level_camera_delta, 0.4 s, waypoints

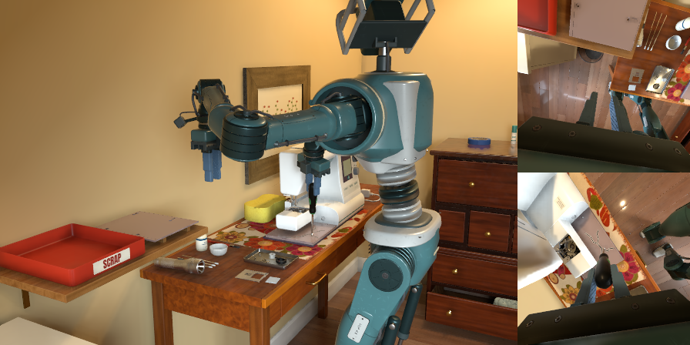R 175 428 1706, 2 96 27, 60 20 -77, 25. L -120 284 1293, 0 100 0, 51 0 86, 23. Base. Camera 1382, 0 21 98, 100 2 0

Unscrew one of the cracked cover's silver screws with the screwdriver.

R499502501497400472475 L500500501
